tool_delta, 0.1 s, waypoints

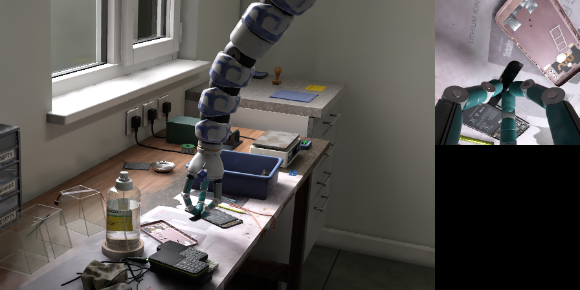R -10 610 1506, -10 99 -3, -80 -6 59, 6, tips 0 -16 146, 9 5 145, -5 4 146. Camera 663, 2 28 96, 100 -6 0

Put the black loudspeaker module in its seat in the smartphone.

R417467504504499511494t500503498i499499500m502497498
